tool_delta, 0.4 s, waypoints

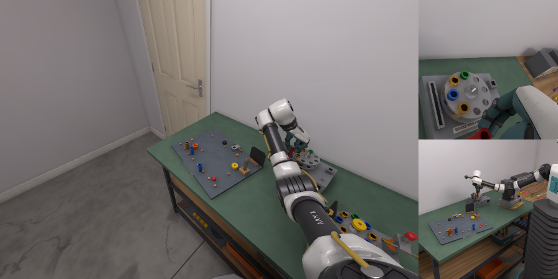R 379 494 553, 0 100 -1, 99 0 -12, 14, tips 15 32 124, 24 62 125, 6 60 125, -10 42 56, -22 42 51. Base. Head -22 38. Camera 1524, 0 62 78, 100 0 0

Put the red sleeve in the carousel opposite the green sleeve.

R503569497500500524486t501513496i499493498m500493497r500500500l501500500 B500500500
